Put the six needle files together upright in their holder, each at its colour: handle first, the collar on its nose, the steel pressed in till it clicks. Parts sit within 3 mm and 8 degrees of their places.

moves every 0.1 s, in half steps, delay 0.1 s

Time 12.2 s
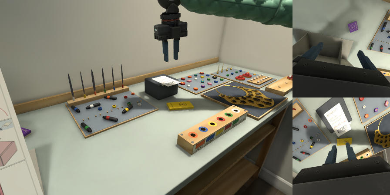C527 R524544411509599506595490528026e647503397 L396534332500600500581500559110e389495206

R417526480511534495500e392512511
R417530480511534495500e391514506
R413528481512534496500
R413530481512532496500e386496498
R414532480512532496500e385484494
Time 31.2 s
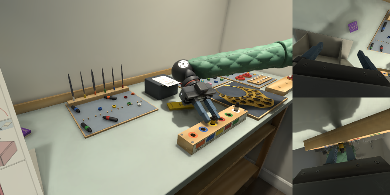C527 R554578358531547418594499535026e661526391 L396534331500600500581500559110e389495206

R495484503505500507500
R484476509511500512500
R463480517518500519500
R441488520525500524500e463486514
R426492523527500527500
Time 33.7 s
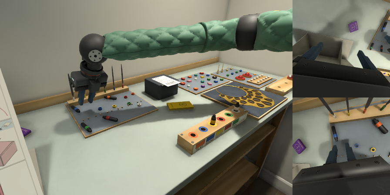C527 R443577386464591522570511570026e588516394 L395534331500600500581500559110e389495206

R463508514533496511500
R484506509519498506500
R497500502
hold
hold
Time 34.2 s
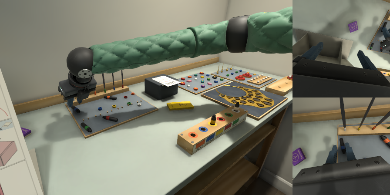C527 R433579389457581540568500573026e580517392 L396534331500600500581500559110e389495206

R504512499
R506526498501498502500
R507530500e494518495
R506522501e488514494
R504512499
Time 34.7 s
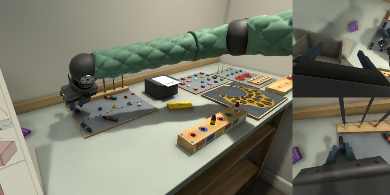C527 R434584389456581540567500574026e581519392 L395534331500600500581500559110e389495206

R503506498
R502500499
R502498499500500500482
hold
hold
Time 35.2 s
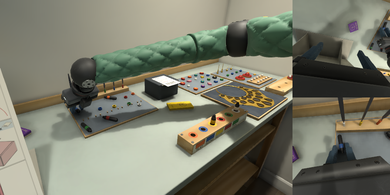C527 R434586389456581540567500574026e581520391 L395534331500600500581500559110e389495206

hold
hold
hold
R504494499499500498500
R511484495492500496500
R520474490486502490500
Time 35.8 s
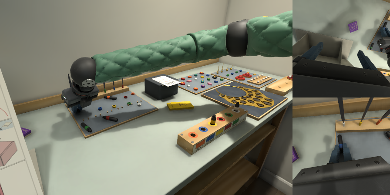C527 R434586389457581539567500574013e581520391 L396534331500600500581500559110e389495206

R544472483477502485500
R567478477470502479500
R583480472469502478500e533488511
R591482469469502478500
R599482466471502476500
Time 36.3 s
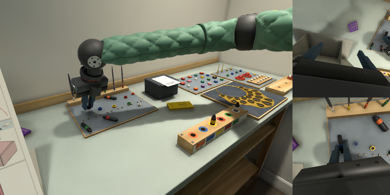C527 R449580383472594519569506572013e588516394 L396534331500600500581500559110e389495206

R603482466471504476500
R605482464471504476500e547502508
R611484463470504475500e550498508
R611482463470502475500
R609484464470502475500
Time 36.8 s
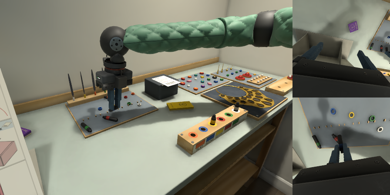C527 R477576374493600494573510567013e604514397 L396534331500600500581500559110e389495206

R609482464470504475500
R613484461471504474500e553508502
R613484461471502474500e552506500
R611486463473502473500e549504500
R610486465473502473500
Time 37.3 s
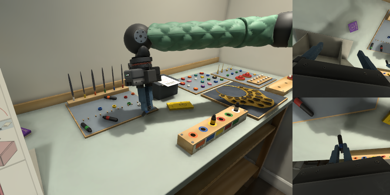C527 R506572364515594468577510563013e622514398 L396534331500600500581500559110e389495206

R606486466473502473500
R603488466472502471500
R597490468473502473500
R594492470473502473500
R585494474475502471500e533510494
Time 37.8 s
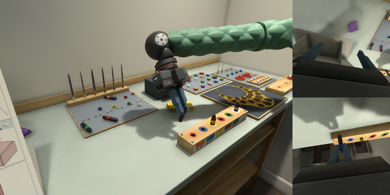C527 R533569355535577446580505559013e638516397 L396534331500600500581500559110e389495206

R564500479476500473500
R546502485478500476500
R523502491488500487500
hold
hold
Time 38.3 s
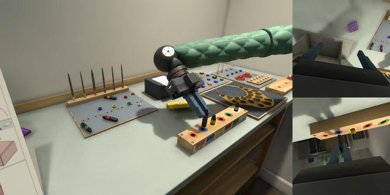C527 R545569351547559434581500558013e644519396 L396534331500600500581500559110e389495206

hold
R502506496
R502514496
R500516497499500498500
R502512499
R502514499
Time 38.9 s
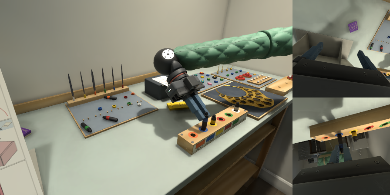C527 R545572351547559434581500558013e644520396 L396534331500600500581500559110e389495206

R502516499
R502518499
R502518499
R502514499
R502510499
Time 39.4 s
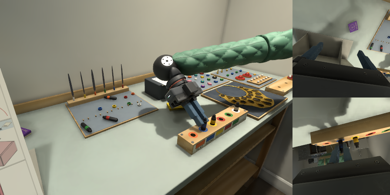C527 R545577351547559434581500558013e643523395 L396534331500600500581500559110e389495206

hold
hold
R503500498501500502513
hold
hold
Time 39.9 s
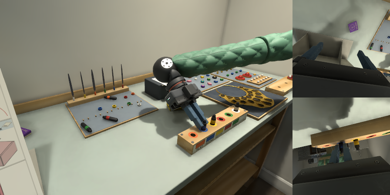C527 R545578351547559434581500559013e643523395 L396534331500600500581500559110e389495206

hold
R500494500
R495482506501498502500
R484470512503494505500e471480508
R455470520506488508500e437458515
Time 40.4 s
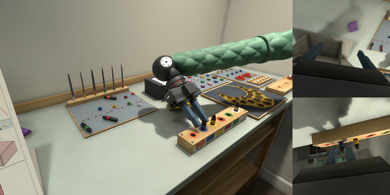C527 R544576352548560435580500560026e643523396 L396534331500600500581500559110e389495206

R427480528507482510500e402442518
R407486532508480511500e383436515
R403492530508480511500e375438508
R400494529509482509500e372456500
R402496528509482509500e379462493
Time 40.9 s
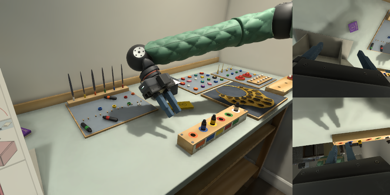C527 R522573359552568447569503572026e620507399 L395534331500600500581500559110e389495206

R402500528507482510500e377460487 Le502502516
R403502525507482510500e378470484
R403506525507482510500e378472474
R399502528509480509500e378474467 Le500504514
R400506525509480509500e380496463
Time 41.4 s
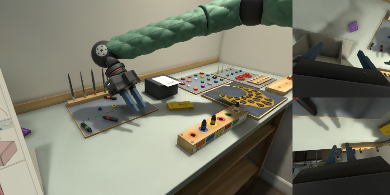C527 R494573367554574461556503583026e590496396 L395534331500600500581500559110e389495206

R406510523507480507500e389516461
R415512522507480507500e395522459
R428514519507482507500e411518461
R453522514506484505500
R470516509503486505500
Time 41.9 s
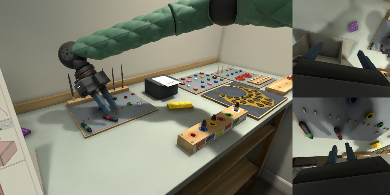C527 R471577373555579475541500591026e564495387 L396534331500600500581500558110e389495206

R488508504502492503500
R500502500
hold
hold
R503512500501500502500
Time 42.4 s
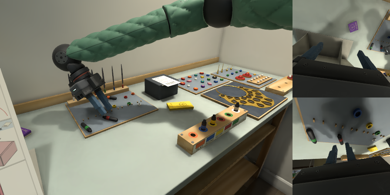C527 R468579374555581479536500593026e560496384 L396534331500600500581500559110e389495206

R501526502
R503528500
R502522499
R502512499
R504506499
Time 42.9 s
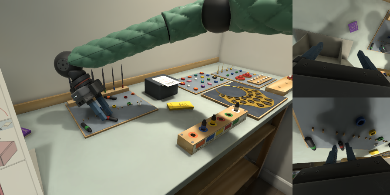C527 R468586374555581479536500593026e559500384 L395534331500600500581500559110e389495206

hold
hold
R502498499498500501482
hold
hold
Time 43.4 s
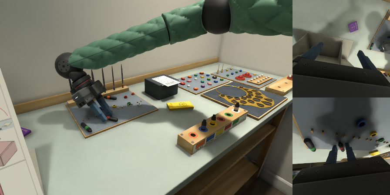C527 R468586374555581479536500593026e559501384 L396534331500600500581500559110e389495206

hold
R504494499
R506484498496498508500e500502500
R512476496492496516500e520498510
R528476495486492522500e548504522
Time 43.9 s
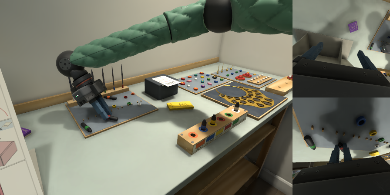C527 R468584374552583478535504594013e561500385 L395534331500600500581500559110e389495206

R545480495483490527500e572508532
R557478494480490531500
R563480492482490530500
R567482491483488532500
R570484492485488530500
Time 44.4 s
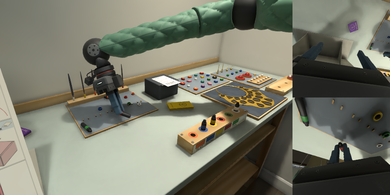C527 R481580372532590469522525594013e585499394 L396534331500600500581500559110e389496206

R575482491486488532500
R576484490486488532500e610520513
R577486491488488531500e616518508
R579484493490488531500e614522502
R582488491492488533500e620530496
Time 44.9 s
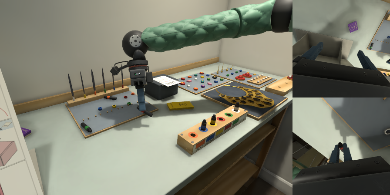C527 R501576370508592461501540592013e618502399 L396534331500600500581500559110e388494205

R580482492492488533500e618520490
R580486492493488535500
R582486491493488535500
R583486492496488535500
R580486492497488534500
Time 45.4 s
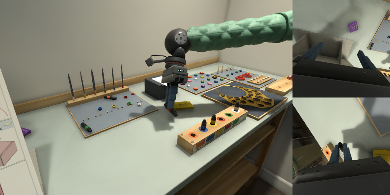C527 R523573368484588455477542588013e654507395 L396534331500600500581500559110e389495206

R580488492500488534500
R577488491500490534500e607506453
R576488493500490534500e606500449
R573488492500490534500
R570492492503492535500
